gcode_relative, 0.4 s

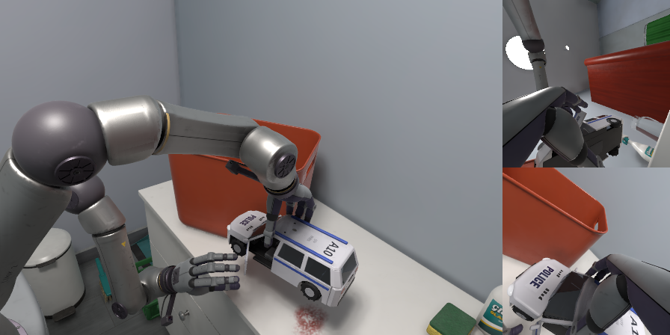R 571 -383 980, -7 0 -100, 98 16 -7, 83, tips 16 -2 138, 27 102 139, 5 93 138, -17 104 134. L 461 -349 872, 73 -69 3, 37 35 -86, 106, tips 17 12 136, 28 -115 137, 6 -116 138, -18 -116 134. Camera 107 -731 1446, 63 61 -48, 71 -70 4

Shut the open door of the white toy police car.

T1 G91 G1 X0.0 Y0.0 Z0.0 A0.0 B0.0 C0.0 S68.8
T2 G91 G1 X9.1 Y-17.2 Z-4.1 A0.4 B0.5 C-0.4 S105.6
